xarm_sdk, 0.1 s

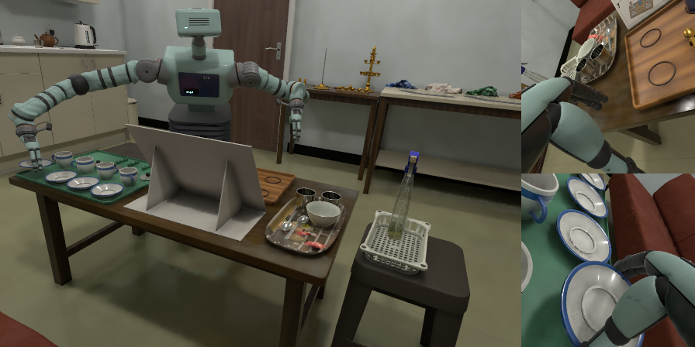R 567 -574 45, 4 2 -100, 87 50 5, 81, tips 13 -18 100, 18 94 101, 3 88 105. L 450 419 165, 0 0 -100, -100 0 0, 81, tips 13 11 103, 18 -89 104, 3 -89 105. Base. Camera 1774 108 497, -92 12 -36, 11 99 6
right.set_servo_cartesian([566.5, -574.2, 44.9, 177.4, 0.0, 119.9])
right.set_gripper_position(850)
right.move_thumb(13.1, -18.0, 99.5)
right.move_index(18.3, 94.2, 101.5)
right.move_middle(3.0, 88.4, 105.4)
left.set_servo_cartesian([450.2, 418.8, 165.4, 179.8, 0.2, -90.2])
left.set_gripper_position(850)
left.move_thumb(12.6, 10.7, 103.1)
left.move_index(17.8, -89.3, 104.2)
left.move_middle(3.4, -89.4, 105.4)
base.move(0.0, 0.0, 0.0)

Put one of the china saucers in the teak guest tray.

right.set_servo_cartesian([565.3, -568.1, 75.1, 177.4, 0.0, 121.2])
right.move_thumb(11.8, -15.7, 100.0)
right.move_index(18.1, 90.5, 103.0)
right.move_middle(3.3, 84.9, 106.0)
left.set_servo_cartesian([450.1, 419.0, 165.3, 179.8, 0.1, -90.2])
left.move_thumb(12.5, 10.1, 103.2)
left.move_index(17.7, -88.7, 104.3)
left.move_middle(3.4, -89.5, 105.3)
